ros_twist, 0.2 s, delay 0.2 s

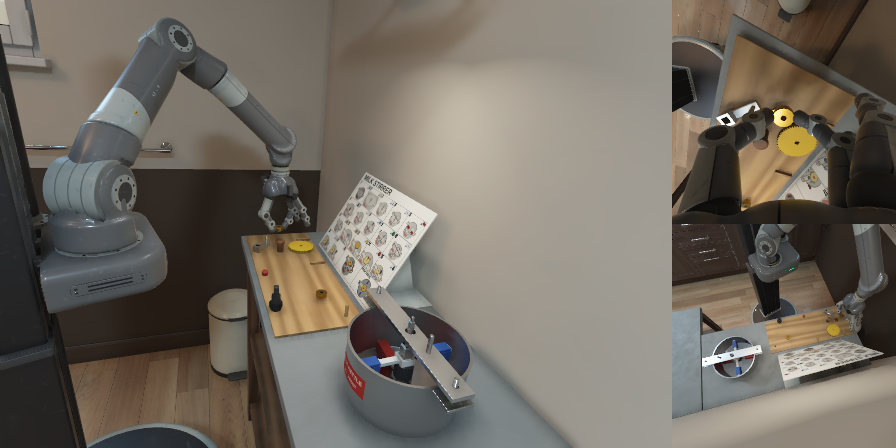R 580 224 71, 1 0 -100, 100 9 1, 24, tips 0 -25 176, 30 100 175, 0 22 178, -30 100 175. Camera 24 -788 525, 58 73 -36, 80 -59 9

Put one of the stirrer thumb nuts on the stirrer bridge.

twist: {linear: {x: -0.027, y: -0.243, z: 0.076}, angular: {x: -0.03, y: -0.02, z: 0.71}}
gripper: {position: 0.009}
thumb: {thumb_x: 0.000, thumb_y: 0.000, thumb_z: 0.000}
index: {index_x: 0.000, index_y: 0.000, index_z: 0.000}
middle: {middle_x: 0.000, middle_y: 0.000, middle_z: 0.000}
ring: {ring_x: 0.000, ring_y: 0.000, ring_z: 0.000}
